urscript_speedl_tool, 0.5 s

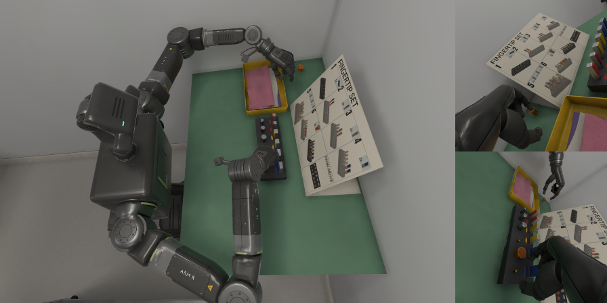R 27 747 309, 19 98 -6, 37 -2 93, 25, tips 15 19 125, 15 75 126, 6 43 74, -10 40 66, -21 40 59. L 145 736 704, 31 94 -14, -72 33 61, 22, tips 15 -21 124, 15 -73 125, 6 -43 74, -10 -40 66, -21 -39 60. Base. Camera 846, -13 89 45, 99 14 0

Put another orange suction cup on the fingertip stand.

speedl(in_tool([-0.029, -0.110, -0.002, -0.07, -0.27, -0.20]), a=5) # right
rq_move(187) # right
set_thumb([0.000, 0.000, 0.000]) # right
set_index([0.000, 0.000, 0.000]) # right
set_middle([0.000, 0.000, 0.000]) # right
set_ring([0.000, 0.000, 0.000]) # right
set_little([0.000, 0.000, 0.000]) # right
speedl(in_tool([-0.102, 0.014, 0.022, -0.37, -0.33, -0.31]), a=5) # left
rq_move(196) # left
set_thumb([0.000, 0.000, 0.000]) # left
set_index([0.000, 0.000, 0.000]) # left
set_middle([0.000, 0.000, 0.000]) # left
set_ring([0.000, 0.000, 0.000]) # left
set_little([0.000, 0.000, 0.000]) # left
set_base([0.000, 0.000, 0.000])
